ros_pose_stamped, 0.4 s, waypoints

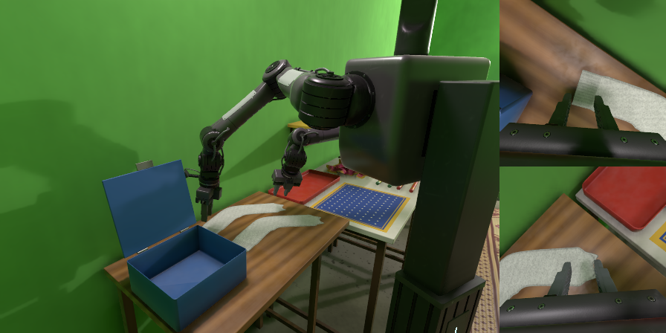R 519 49 896, 50 -3 -86, -27 -95 -13, 36. L 467 388 895, 10 8 -99, 78 -62 3, 36. Base. Camera -412 636 1372, 86 -41 -31, -43 -90 -1
right_pose: {position: {x: 0.5188, y: 0.0491, z: 0.8962}, orientation: {x: -0.954, y: 0.150, z: -0.259, w: 0.026}}
right_gripper: {position: 0.0360}
left_pose: {position: {x: 0.4673, y: 0.3884, z: 0.8947}, orientation: {x: -0.897, y: -0.436, z: -0.065, w: 0.014}}
left_gripper: {position: 0.0363}
base: {forward: 0.0000, left: 0.0000, turn_left: 0.000}

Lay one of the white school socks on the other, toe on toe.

right_pose: {position: {x: 0.5238, y: 0.0499, z: 0.8357}, orientation: {x: -0.968, y: 0.152, z: -0.199, w: -0.013}}
left_pose: {position: {x: 0.4689, y: 0.3898, z: 0.8340}, orientation: {x: -0.898, y: -0.437, z: -0.060, w: 0.015}}
base: {forward: 0.0000, left: 0.0002, turn_left: 0.001}
